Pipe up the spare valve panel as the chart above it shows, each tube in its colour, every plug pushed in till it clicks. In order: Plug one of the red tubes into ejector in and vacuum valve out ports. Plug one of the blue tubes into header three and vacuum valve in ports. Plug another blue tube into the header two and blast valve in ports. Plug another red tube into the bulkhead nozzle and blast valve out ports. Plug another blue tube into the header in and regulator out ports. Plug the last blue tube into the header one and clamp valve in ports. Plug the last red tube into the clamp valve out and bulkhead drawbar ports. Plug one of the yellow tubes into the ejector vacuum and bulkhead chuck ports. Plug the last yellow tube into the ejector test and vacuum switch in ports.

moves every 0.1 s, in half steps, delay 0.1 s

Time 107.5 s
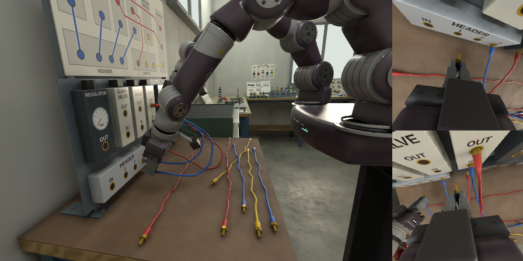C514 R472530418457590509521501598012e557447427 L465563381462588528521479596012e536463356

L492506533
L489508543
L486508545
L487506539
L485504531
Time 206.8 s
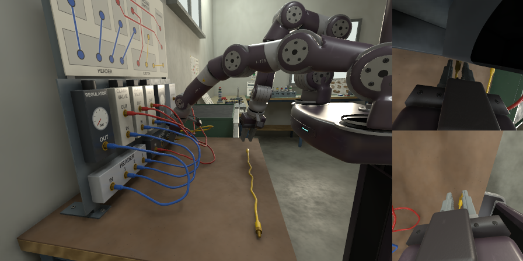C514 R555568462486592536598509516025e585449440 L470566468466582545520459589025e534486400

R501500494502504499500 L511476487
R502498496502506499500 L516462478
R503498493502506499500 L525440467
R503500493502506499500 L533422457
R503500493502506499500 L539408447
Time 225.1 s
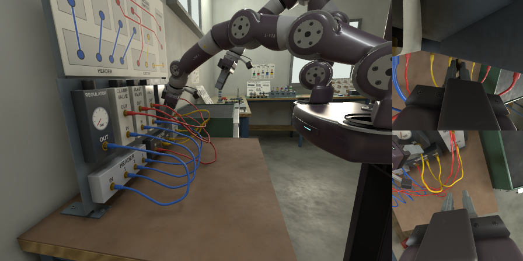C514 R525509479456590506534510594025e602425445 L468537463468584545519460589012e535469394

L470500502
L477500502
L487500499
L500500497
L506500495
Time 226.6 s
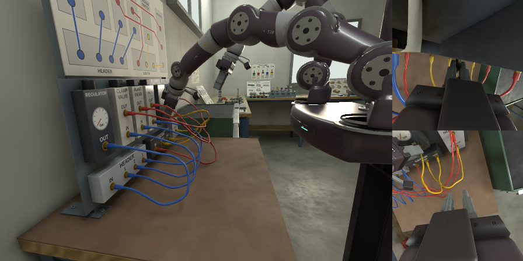C514 R524509479456590506534510594025e602424445 L468537463465582545519459589026e537465393

hold
hold
hold
L504496495
L510490490
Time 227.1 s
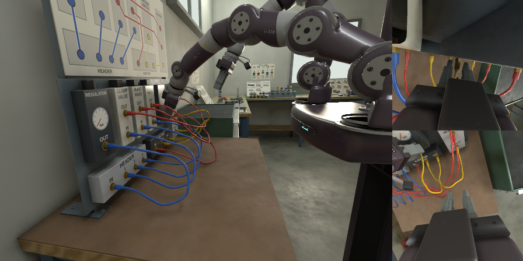C514 R524509479456590506534510594025e602424445 L468537462465582545519459589026e537464393

L522474482
L536458474
L556442465
L571432458
L588424454
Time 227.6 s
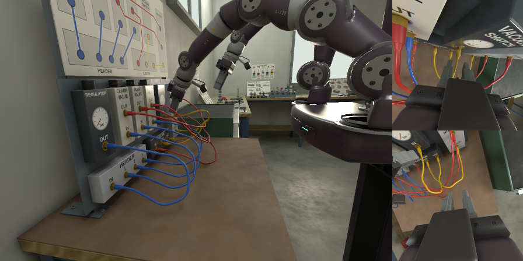C514 R524509479456590506534510594025e602424445 L479526455465582545519459589026e546448387

L595424454
L587432457
L575442463
L550460474
L531476485
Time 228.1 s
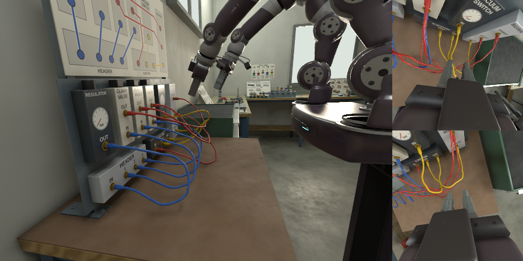C514 R524509479456590506534510594025e602425445 L499510445465582545519459589026e563432375

L514488492
L505494496
hold
hold
hold
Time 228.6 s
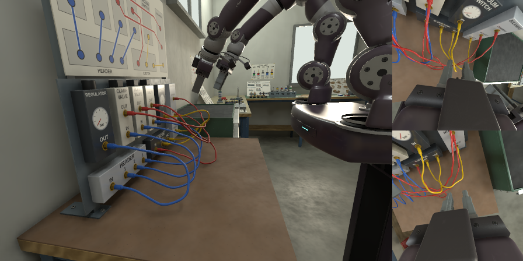C514 R524509479456590506534510594025e602424445 L501509445465582545519459589026e565430374

hold
hold
hold
hold
hold
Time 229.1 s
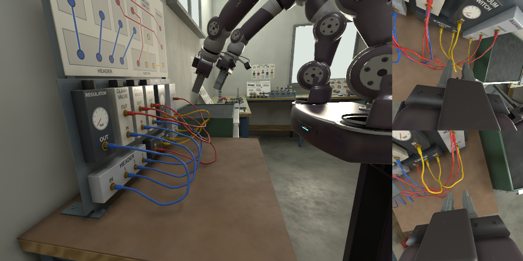C514 R524509479456590506534510594025e602424445 L501509445465582545519459589026e565430374

done
